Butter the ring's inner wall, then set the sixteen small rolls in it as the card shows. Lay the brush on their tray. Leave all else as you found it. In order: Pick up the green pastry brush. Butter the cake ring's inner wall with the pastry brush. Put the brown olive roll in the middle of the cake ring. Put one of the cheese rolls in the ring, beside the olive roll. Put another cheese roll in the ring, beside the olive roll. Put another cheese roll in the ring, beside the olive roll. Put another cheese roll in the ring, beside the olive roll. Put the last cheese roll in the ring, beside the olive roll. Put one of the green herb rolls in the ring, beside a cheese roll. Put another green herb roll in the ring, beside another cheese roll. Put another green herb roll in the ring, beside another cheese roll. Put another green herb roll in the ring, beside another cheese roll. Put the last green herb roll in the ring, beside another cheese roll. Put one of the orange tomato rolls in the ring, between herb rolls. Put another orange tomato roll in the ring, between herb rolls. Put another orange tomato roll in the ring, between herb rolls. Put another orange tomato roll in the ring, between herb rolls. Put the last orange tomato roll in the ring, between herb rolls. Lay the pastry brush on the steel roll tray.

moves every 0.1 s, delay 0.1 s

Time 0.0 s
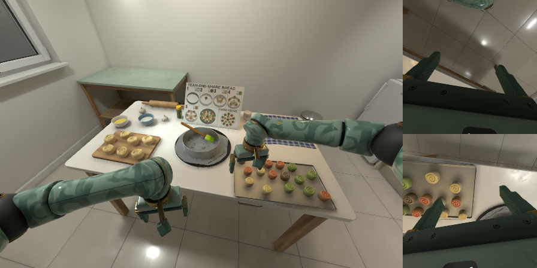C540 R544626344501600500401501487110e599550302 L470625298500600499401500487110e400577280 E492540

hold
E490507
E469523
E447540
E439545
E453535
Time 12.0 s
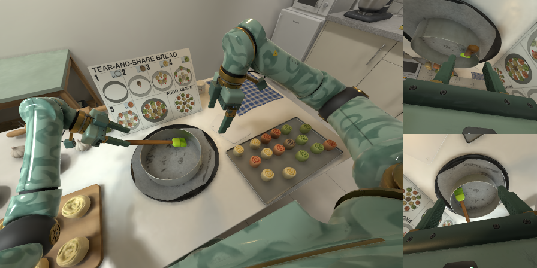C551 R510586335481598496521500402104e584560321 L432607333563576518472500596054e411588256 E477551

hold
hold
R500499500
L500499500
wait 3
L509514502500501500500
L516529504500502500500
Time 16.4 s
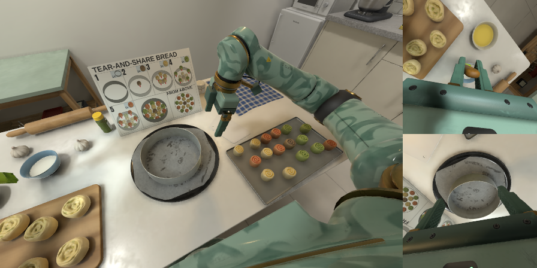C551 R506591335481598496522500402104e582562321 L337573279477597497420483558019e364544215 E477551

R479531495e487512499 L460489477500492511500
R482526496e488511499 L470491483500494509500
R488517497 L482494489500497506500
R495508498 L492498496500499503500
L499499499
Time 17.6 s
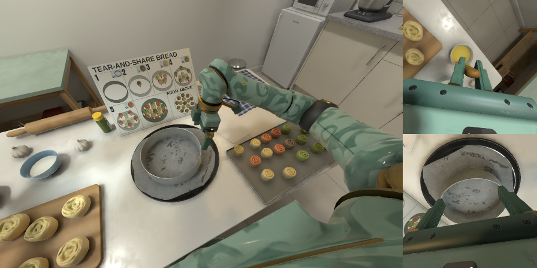C551 R497604333481598496522500402104e575569321 L320569270462592494418470549019e364544210 E477551

hold
Re498504498
Re495511496
Re493516494
Re492517493
R500500500
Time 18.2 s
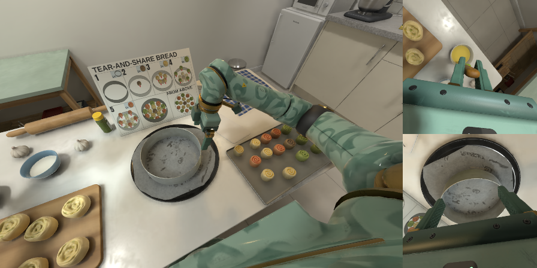C551 R497604333481598496522500402104e573575318 L320569270462592494418470549019e364544210 E477551

hold
hold
L499502493501495499500
R500502500 L499505487502489499500
R496517501500501500500e500504498 L499512485503487498500
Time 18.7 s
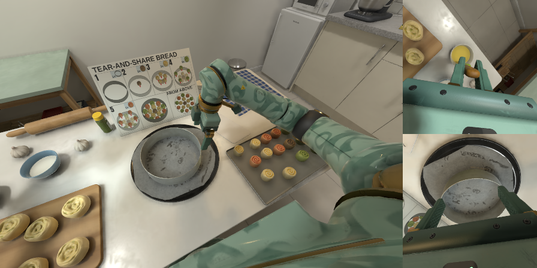C551 R497605333481598496522500402104e572576318 L320570268464593493415470544019e364544208 E477551

R492533503e500505497 L500519486502487497500
R493537503e501503497 L501528491502488497500
R496532502e503501498 L502534496502490498500
R499521500e503500499 L502533498502493499500
R500511500e503500500 L502527499502493499500
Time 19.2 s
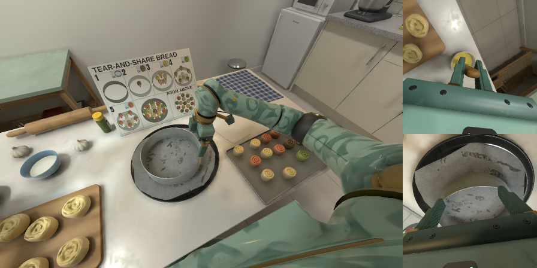C551 R494621334481598496521500402104e573577317 L320584264469595489407473524019e364547204 E477551

R500508500e502499500 L503516496502490498500
R500510500e502500500 L504507494503488497500
L503501496502492498500
hold
hold
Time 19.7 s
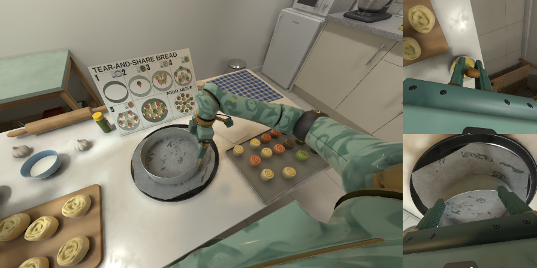C551 R494621335480598496521500402104e573576318 L321591262474596488404475508019e364547203 E477551

hold
hold
R501508499 L504491502502493500500
R501507499 L508482503504487499500
L510477504505484498500
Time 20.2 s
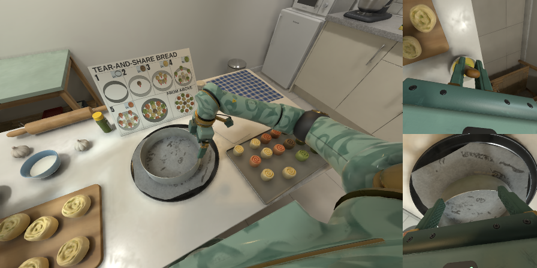C551 R494621334480598496521500402104e574576318 L323588262475596488403475501019e364546203 E477551

L511476504506483498500
L511476504506482498500
L513476505505481497500
L520477508505481496500
L528479512504483496500
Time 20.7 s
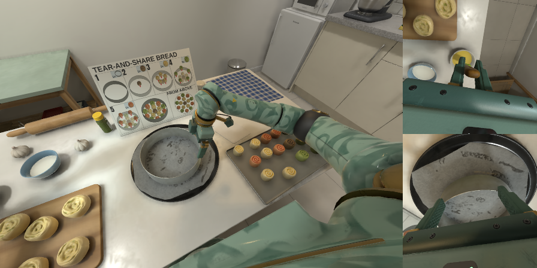C551 R494620334480598496521500402104e573576318 L329575264483598491408481467019e363541205 E477551

L539485517503486496500
L548492521503490496500
L553496523502493496500
L554498524501494495500
L554498524501494495500
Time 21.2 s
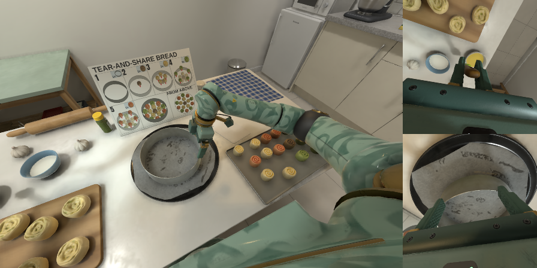C551 R493621334480598496521500402104e573576318 L353569274491599493416489447019e363536210 E477551

L555499524501494495500
L555499524502495495500
L554498524502495495500
L554498523501494495500
L555498524501494496500
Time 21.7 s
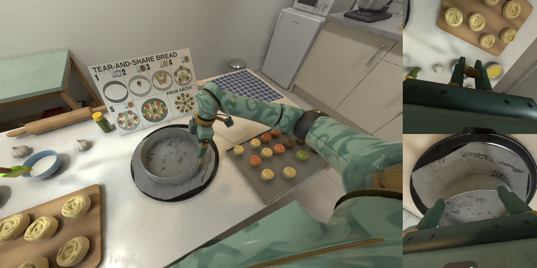C551 R494621334480598496521500402104e573576318 L382568285499600495422496438019e365533223 E477551

L555499524501495496500
L555499524501495495500
L555498524501494495500e513499535
L555498524501494495500e516500537
L555499523501495495500e518499536
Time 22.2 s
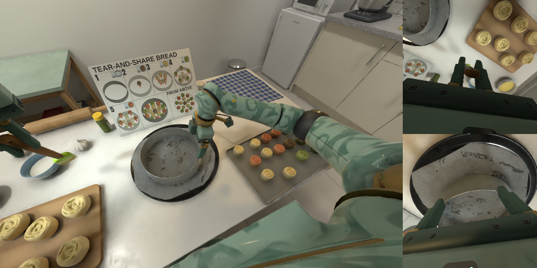C551 R493621334480598496521500402104e573576318 L411567297507600496429502429019e372530242 E477551

L554499524501495495500e521498536
L555498524501494495500e524498536
L555498524501494495500e526499535
L555498523501495495500e529499534
L555499523501495495500e531500532
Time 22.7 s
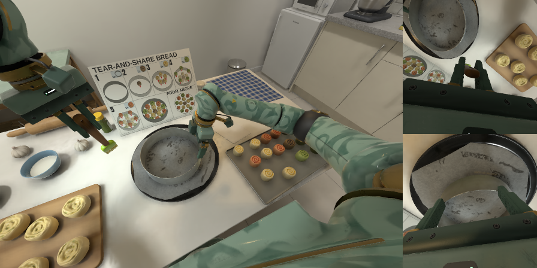C551 R493621334480598496521500402104e573576318 L437566308514599497437506423019e382529257 E477551

L554498523501494495500e533500530
L551500523501494495500e533502527
L542509521501493496500e528507521
L529520519500491497500e521514515
L510531515499488497500e507522506
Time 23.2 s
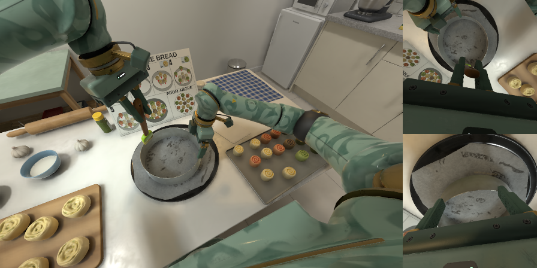C551 R493621334480598496521500402104e573576318 L465569319521598499449510415019e401531273 E477551

L494540511499487498500e495527498
L486542508500488499500e490528494
L486536506500490499500
L492521503
L497507501500498500500
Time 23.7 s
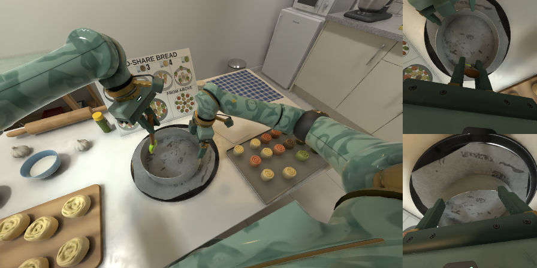C551 R494621334480598496521500402104e573576318 L462587324524597502467510406019e398543271 E477551

hold
hold
L490505499501503502507
L480508499502507504500
L484506502502513503500
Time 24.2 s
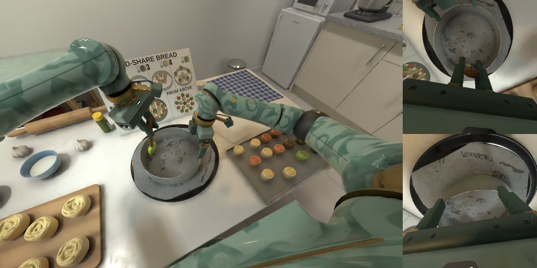C551 R493621334480598496521500402104e573576318 L459589324522597503465510407020e396543270 E477551

L493503507502520502500
L499502511502527503500
L501501514503532504500
L503501514503533504500
L505501514503533503500e523506512
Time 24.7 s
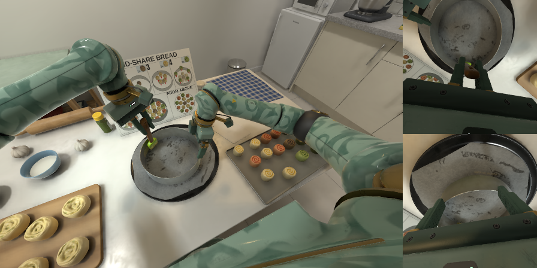C551 R493621334480598496521500402104e573576318 L456591329518598497426511433020e404545274 E477551

L507501512503534502500e522508510
L508502510504534502500
L509502509504533501500
L509502508504533501500
L510502506504533501500
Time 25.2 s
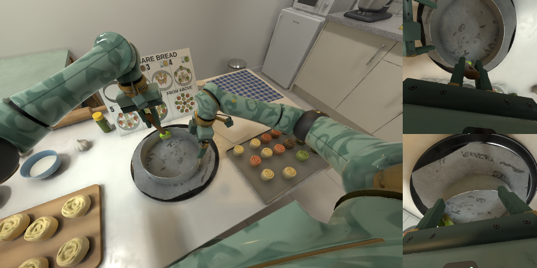C551 R493621334480598496521500402104e573576318 L460591334513599493401512491020e415548279 E477551

L511501505504533500500
L510501504503534499500
R501507499 L511501503503534499500
L511502501503533498500
L511501499503533498500e512510501
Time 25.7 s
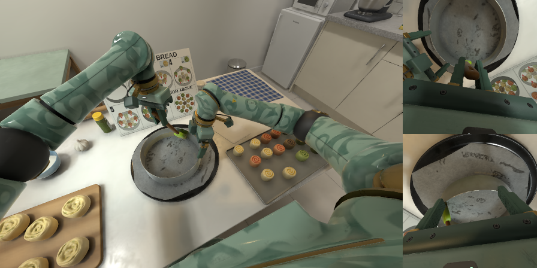C551 R494621334480598496521500402104e573576318 L466592336508599492415511552020e423551281 E477551

L512501496504534499500
L514500493505534501500
L513500488506534502500
L512500484507533501500
L508500482508533500500e490519492
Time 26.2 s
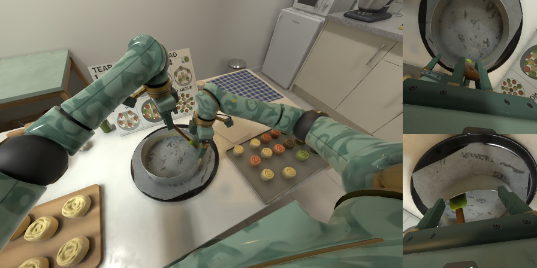C551 R494621334480598496521500402104e573576318 L472593332503600497464504593020e424557280 E477551

L505500480508534500500
L500500480507534499500e481515490
L497500481506534499500e480514489
L494501484503534499500e485513489
L493500489501534499500e487506492
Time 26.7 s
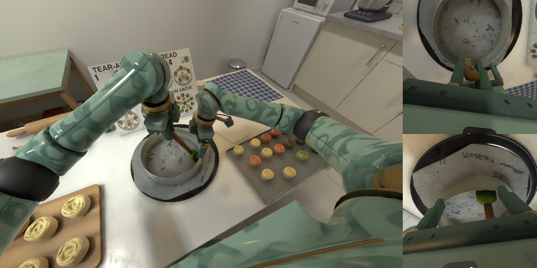C551 R494621334480598496521500402104e573576318 L473592322506599511527488596020e416565274 E477551

L492499492499534500500e489501494
L491499494499534500500e489497496
L491499496499534500500
L490499497499534500500e492499497
L488498497499534501500e491497498
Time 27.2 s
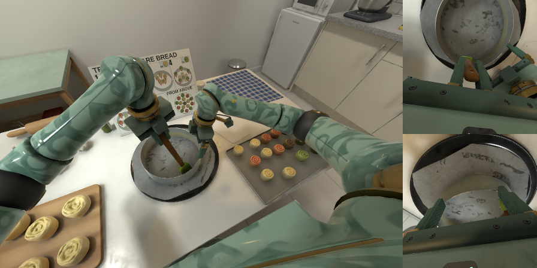C551 R494621334480598496521500402104e573576318 L468592318511599506579488560020e411566272 E477551

L487498498500533501500e491495498
L488498500500533500500e492495498
L488499502500534500500e492492499
L487499504500534501500e494494499
L487498506501534501500e496493500
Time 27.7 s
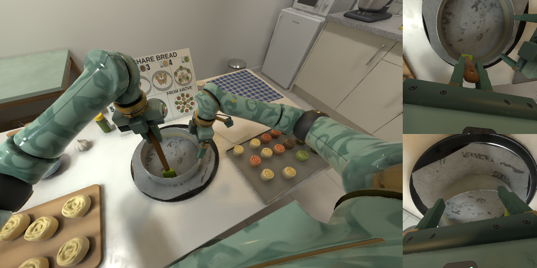C551 R493621334480598496521500402104e573576318 L462591318512599499599488502020e407563271 E477551

L488498508501534500500e497492502
L488499510500534500500e500491503
L490499512500534500500e503490505
L493499513501534501500e505488506
L497499510503534503500e506491506
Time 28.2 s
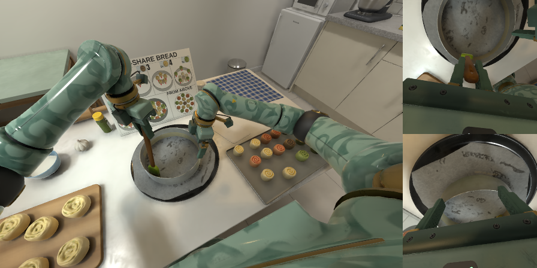C551 R493621334480598496521500402104e573576318 L456590323511599493580487442020e408558273 E477551

L500497508505534505500e506494505
L501498505507534505500e504499502
L501499504508535505500e504506500
L501499504508534504500
L501500503507531503500
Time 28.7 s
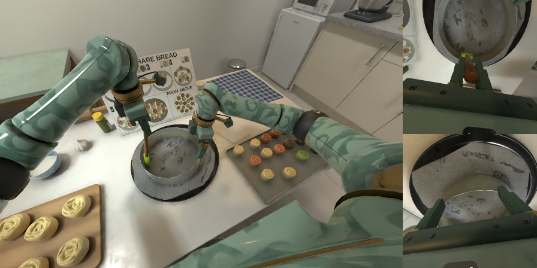C551 R493621334480598496521500402104e573576318 L456590327502600501529501404020e410560274 E477551

L500500502505520502500
hold
hold
L500500501
L501497501
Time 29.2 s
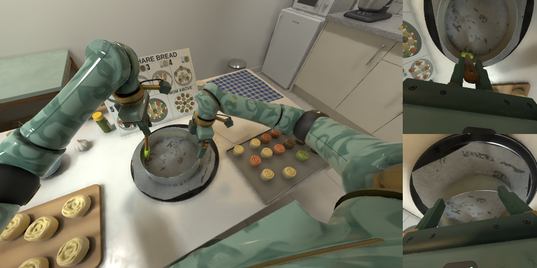C551 R493621334480598496521500402104e573576318 L456590327502600507505506400020e411562274 E477551

L508482502499496500500
L516466502498491500500
L517462504497486500500
L514467505497483499500
L510474507496482498500
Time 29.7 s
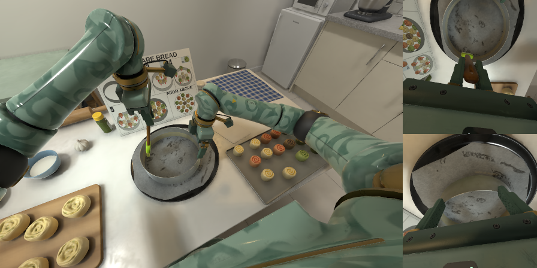C551 R493621334480598496521500402104e573576318 L462576329500600503521503402020e414545279 E477551

L507479507496481498500
L503483506497481499500
L498485503497481500500
L488488499498481500500
L478491495499482501500
